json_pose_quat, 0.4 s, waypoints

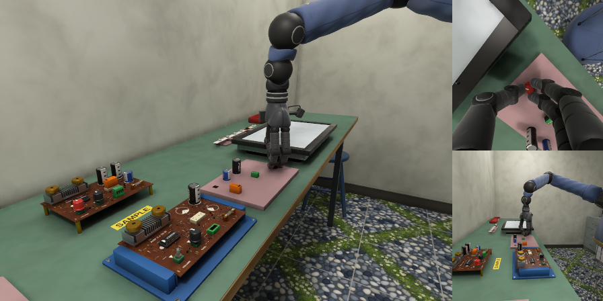R 690 -173 34, 1 -2 -100, -78 62 -2, 5, tips 0 -15 177, 15 14 178, -15 11 178. Camera 279 472 311, 65 -69 -31, -73 -69 -1
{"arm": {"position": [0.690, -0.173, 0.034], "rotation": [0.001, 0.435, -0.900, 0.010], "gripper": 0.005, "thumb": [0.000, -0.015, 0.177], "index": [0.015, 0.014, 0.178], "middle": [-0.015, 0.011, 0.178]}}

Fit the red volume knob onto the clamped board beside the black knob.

{"arm": {"position": [0.690, -0.173, 0.057], "gripper": 0.000, "thumb": [0.000, -0.007, 0.173], "index": [0.015, 0.007, 0.175], "middle": [-0.015, 0.005, 0.175]}}
